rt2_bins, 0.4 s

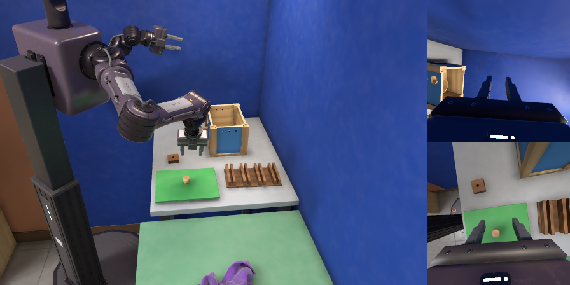R 279 -373 1000, 22 28 -93, 67 -74 -6, 60. L 542 -77 1315, 83 -49 -25, 21 -13 97, 30. Base. Camera -538 -1111 1766, 66 51 -55, 62 -79 2

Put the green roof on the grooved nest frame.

0 93 121 91 130 110 167 115 128 128 128 128 128 128 185 128 128 128
